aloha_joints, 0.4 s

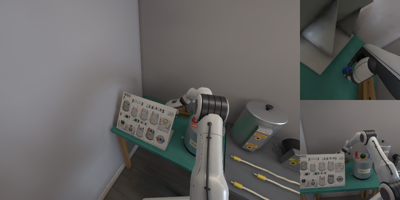R joints 15 49 74 25 69 -124, 734 -40 43, 0 0 -100, 42 91 0, 8, tips 21 44 176, 22 85 178, 9 62 94, -14 58 83, -30 58 75. Torso joints 467. Base. Camera 29 153 787, 79 -3 -61, -4 -100 0
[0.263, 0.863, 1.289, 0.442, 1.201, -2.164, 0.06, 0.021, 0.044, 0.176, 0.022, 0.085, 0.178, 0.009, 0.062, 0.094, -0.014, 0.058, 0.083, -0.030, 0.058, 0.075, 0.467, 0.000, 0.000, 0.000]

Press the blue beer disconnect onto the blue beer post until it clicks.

[0.264, 0.791, 1.276, 0.383, 1.278, -2.123, 0.00, 0.023, 0.065, 0.170, 0.025, 0.066, 0.170, 0.009, 0.063, 0.090, -0.014, 0.059, 0.081, -0.030, 0.059, 0.073, 0.467, 0.000, 0.000, 0.000]
